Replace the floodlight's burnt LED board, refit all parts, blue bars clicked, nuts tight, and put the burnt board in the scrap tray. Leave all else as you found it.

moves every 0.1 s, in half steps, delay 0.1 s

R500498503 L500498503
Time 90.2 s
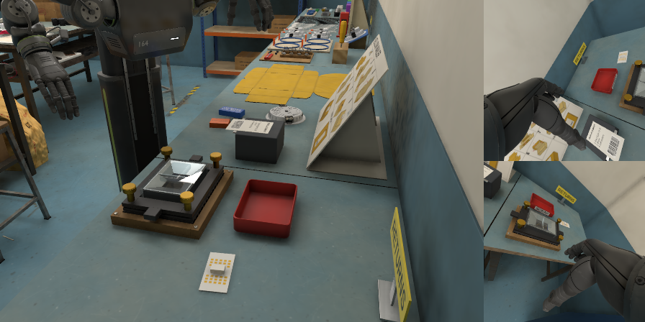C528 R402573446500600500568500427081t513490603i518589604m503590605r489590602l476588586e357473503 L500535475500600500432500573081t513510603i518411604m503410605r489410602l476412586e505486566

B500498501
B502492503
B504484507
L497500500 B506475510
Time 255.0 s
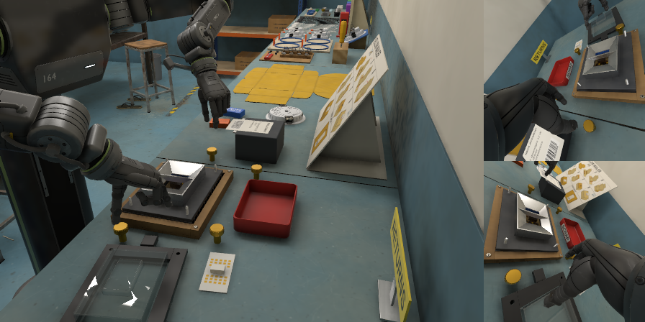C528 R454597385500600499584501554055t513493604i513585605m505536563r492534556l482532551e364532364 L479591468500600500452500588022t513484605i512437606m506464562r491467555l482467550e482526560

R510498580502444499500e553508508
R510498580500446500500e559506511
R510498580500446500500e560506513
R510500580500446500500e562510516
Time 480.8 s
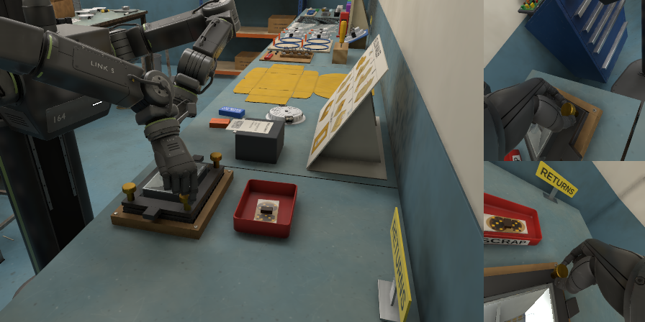C528 R470601401500600501543501410010t510524604i513557605m505538552r491535547l482535543e398524387 L454601451502600501575498566011t514476604i513443605m506463553r491465547l482465543e485539536

R498496504498580501500 L498498504499580506500
R497496503498546501500
Rt509513496 L497498503
hold
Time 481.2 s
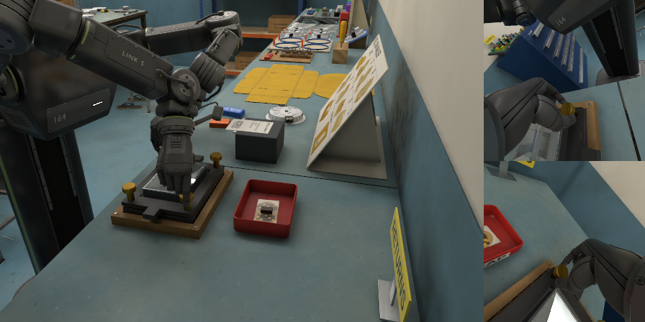C528 R470601401501600501501501400010t509524604i514556605m505538552r491536547l482535543e408519400 L454601451500600499596500528010t514475604i513443605m506463553r491464547l481465543e487547528

Lt497490497
hold
Rt510514496 L497498503502498499500t498494498i501510497
L497498503502492499500t500499500i500502500
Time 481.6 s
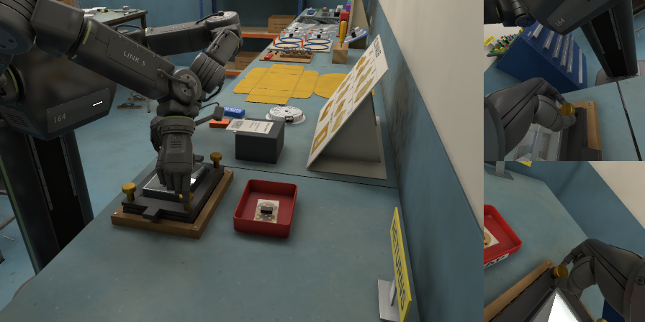C528 R470601401500600500500500400010t510524604i514556605m505538552r491536547l482535543e409519401 L454601451500600499596500528011t514476604i512443605m506463553r491464547l481465543e487547527

L497498503503476500500t500501500i500499500
L500498503501448502500t500501500i500498500
L500498503500418500500t500502500i501498500e494468555
L497498503500390500500t500502500i500498500
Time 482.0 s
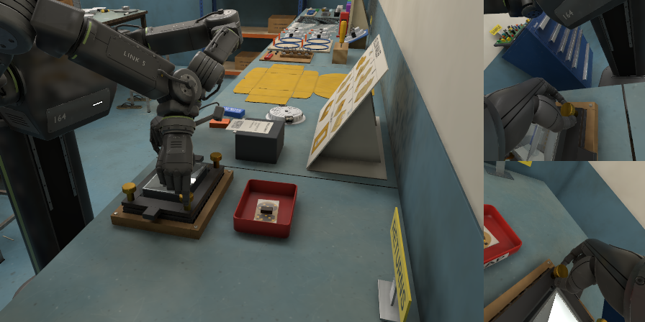C528 R470601401500600500500500400010t510524604i514556605m505538552r491536547l482535543e409519401 L454601451500600500590500544014t514477604i512440605m506463553r491464547l481465543e487546530

L497496503500382500500t500505500i501496500m500501503r500500501l500501502e474414550
L496496501498388501500t499505500i500496500m500500505r500501503l500501503
R497498503 L496496501498400501500i500499500m500500505r500502506l500501503
L496498501498408501500t499503500m500500505l501501504e455398483
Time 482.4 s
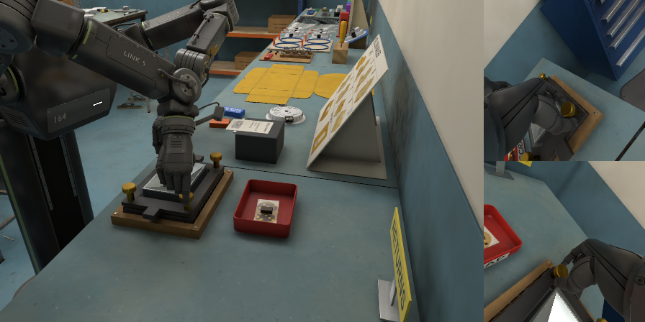C528 R470601401500600500500500400010t511524604i514556605m505538552r491536547l482535543e409519401 L454601451501600501545499589020t514482604i513436605m506463557r491465549l481466545e483534538

L494498502498410501500m500500504r500500503e477454485
L496498501498408501500m500500503r500499503
L499496498497398500500r500500502l500500501
L500496497497384500500m500500501l500500501
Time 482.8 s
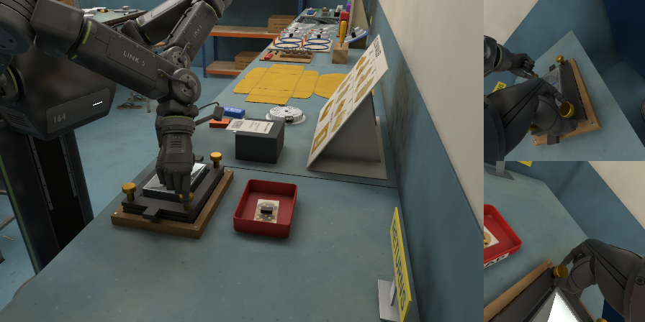C528 R470601401500600500500500400010t511524604i514557605m505538552r491536547l482535543e409519401 L454602452500600502487498599021t513484604i513438605m506463561r492466554l482466548e479524536

L500496497496378498500r500500501l500500501
Rt509513496i500486496 L503498497497386497500i498497500r500500501e484482406
Re504498507 L502498499499412498500
L500498500499446498500i499497500
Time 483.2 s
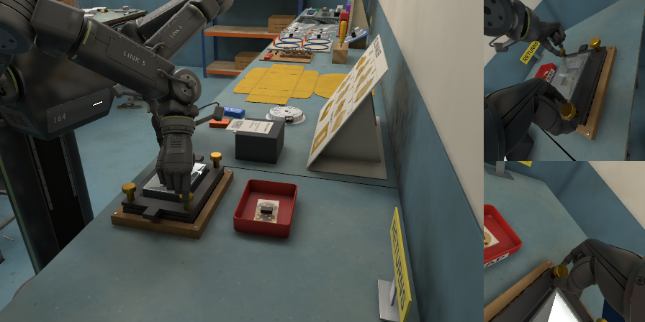C528 R470601401500600500500500400011t512524604i513557605m505538552r491536547l482535543e409519401 L454601451500600500430500571022t513484604i512438605m506463562r492466555l482466549e477522523

Li500499500
Ll500501501
Li500501500
hold
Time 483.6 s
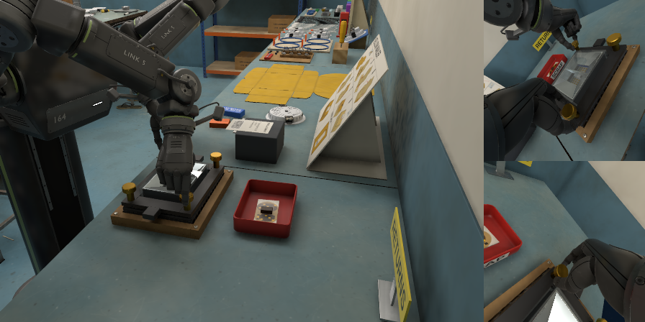C528 R470601401500600500500500400011t512524604i513557605m505538552r491536547l482535543e409518402 L454601451500600500423500563022t513484604i512437605m506463562r492466555l482467550e476521520

hold
hold
Rt501511497 L496500501
hold
hold
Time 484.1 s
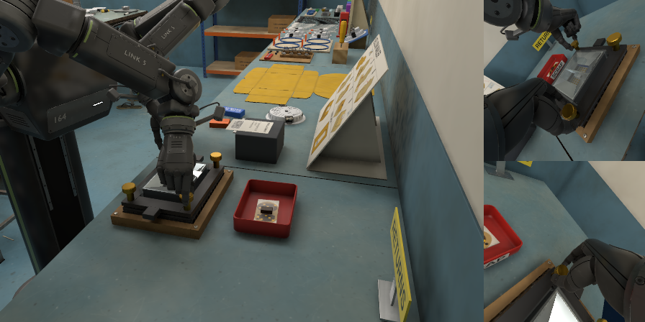C528 R471601401500600500500500400009t518525604i512557605m506538552r491536547l482535543e409518402 L454601451500600500423500563022t513484604i512437605m506463562r492466555l482467550e476521520

Rt499511497
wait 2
L497498500500504500500t499496500i500505500
Rt498511497 L499498498500508500500
Lt499496500i500505500
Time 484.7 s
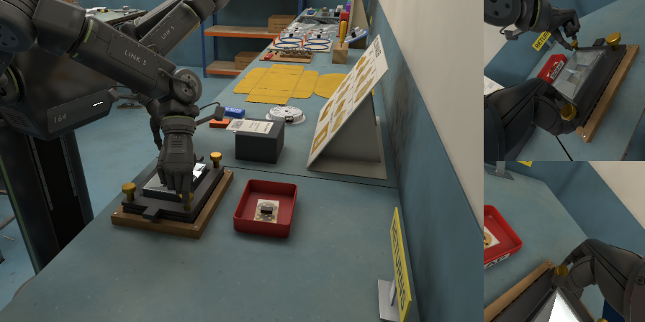C528 R471601401500600500500500400009t517525604i512557605m506538552r491536547l482535543e409518402 L454601451500600500423500564020t513484604i512438605m506463562r492466555l482467550e476522519

Lt500496500i500505500
L498498501500504500500t500501500i500505500
L498498501500510500500i500505500e499498508
Rt497510497i502485495 L498498501500538500500t500499500i500501500e505502535
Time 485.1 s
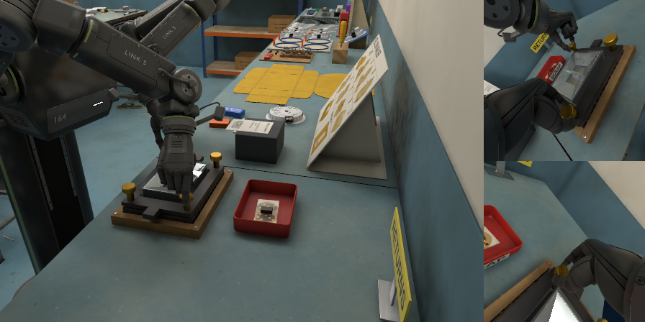C528 R471601401500600500500500400009t517525604i512557605m506538552r491536547l482535543e409518402 L454601451500600500425500566015t512481604i512444606m506463562r492466555l482467550e477522520

L496500501500570500500t501492499i501506498r500500499l501500499
L497500503500600500500t501487497i502511496m500500497r500500497l501500498
L497500503500618500500t501489498e507508577
L497498503500616500500t499489497i502512496l501500498
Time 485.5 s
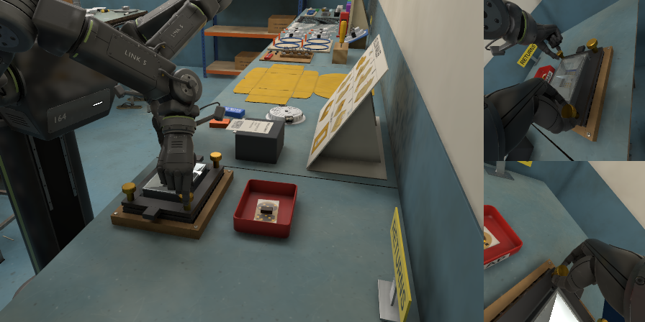C528 R471601401500600500500500400010t516525604i512556605m506538552r491536547l482535543e409518402 L454601451499600501450499587013t514479604i513446605m506463561r492466554l482467549e478523528

L497498503498606501500t497489497i502514496m500500497r500500498l501500498e489484530
Rt497511497i503485496 L497496500497596500500t496488497i503516495r500500498e513528528
L496496498497598500500t498490497i503515495m500500497r500500498l500500498e540590526
L492498499498606501500m500500497r500500498l500500498
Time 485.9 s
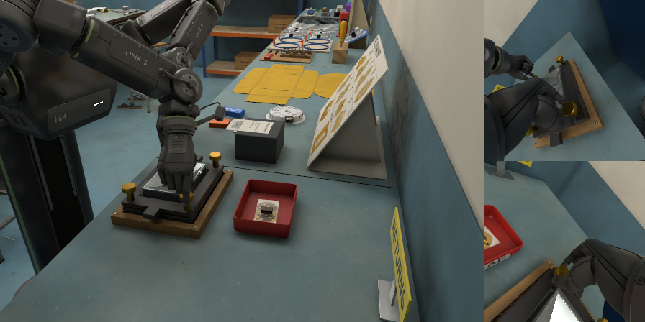C528 R471601401500600500500500400010t516524604i513556605m506538552r491536547l482535543e409518402 L455601451500600502511498599010t513476604i513445605m506463557r492466552l483467547e478522536

L491498502500616503500t501492498r500500498
Rt496512496i501485495 L488498505501626504500m500500498r500500498l500499498
L485496507501624504500t501496500m500500498r500499498e522584442
L485496510501614504500t501498500m500499498e510552431
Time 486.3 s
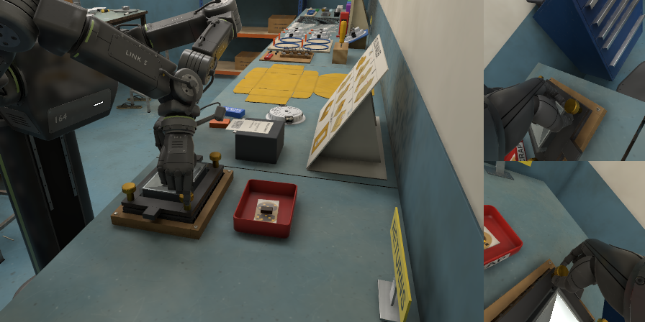C528 R471601401500600500499500400010t516524604i513555605m506538552r491536547l482535543e409518402 L455602449502600500574498568004t512471602i513446605m506463554r492466549l482467544e486545534

L486496512501584504500l500499499e503522441
L489498515500550503500t502494498r500499499
L492498515
Ll500499500
